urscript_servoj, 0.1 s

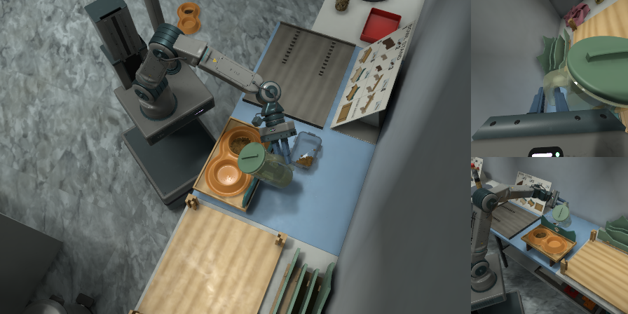R joints -24 20 7 92 -76 48 -41, 680 183 293, 84 -32 -45, -54 -58 -61, 18. Torso joints 392. Base. Camera 1022 -195 1502, -34 20 -92, 57 82 -4
servoj([-0.4268, 0.3404, 0.1307, 1.6120, -1.3235, 0.8451, -0.7086])
rq_move(213)
set_torso([0.392])
set_base([0.000, 0.000, 0.0000])

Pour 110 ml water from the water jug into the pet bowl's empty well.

servoj([-0.4370, 0.3174, 0.1136, 1.6654, -1.3837, 0.8348, -0.5823])
rq_move(255)
set_base([0.000, 0.000, 0.0002])
